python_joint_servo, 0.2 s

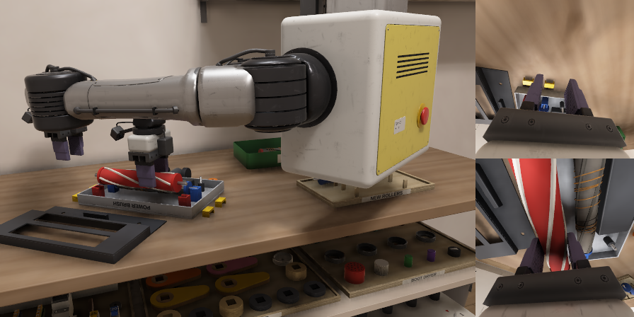R joints 87 -16 -93 82 88 -88 77, 377 223 76, 0 0 -100, 35 -93 0, 42. L joints 88 32 -88 63 88 -90 -128, 670 268 99, 1 -1 -100, 36 -93 1, 39. Torso joints 242. Base. Camera -332 732 352, 64 -72 -27, -75 -66 -3
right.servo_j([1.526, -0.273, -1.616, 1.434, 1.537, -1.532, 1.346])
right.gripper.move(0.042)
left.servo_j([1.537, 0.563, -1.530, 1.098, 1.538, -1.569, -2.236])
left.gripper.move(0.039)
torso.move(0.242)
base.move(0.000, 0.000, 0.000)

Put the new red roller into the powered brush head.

right.servo_j([1.493, -0.276, -1.644, 1.415, 1.506, -1.507, 1.333])
right.gripper.move(0.032)
left.servo_j([1.537, 0.562, -1.530, 1.097, 1.538, -1.569, -2.236])
